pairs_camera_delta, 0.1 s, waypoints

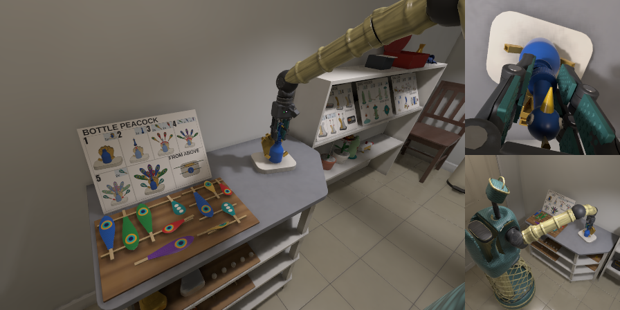R 205 -90 953, -4 85 52, -97 10 -23, 28. Base. Camera 1376, 4 -84 -54

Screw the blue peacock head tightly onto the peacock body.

position x=+4 y=+2 z=+1 rotation rx=-0.3 ry=+4.4 rz=+2.9 grip=-9 | base forward=+0 left=+0 turn_left=+0.0
